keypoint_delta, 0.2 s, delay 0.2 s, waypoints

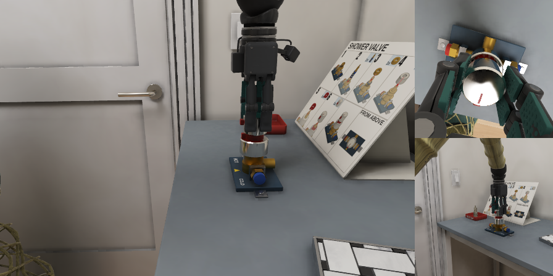R 95 154 552, 0 100 0, 2 0 -100, 44. Base. Camera 278, 0 33 94, 100 1 0

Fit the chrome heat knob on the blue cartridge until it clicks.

R499498500501499518502499481 B500500500
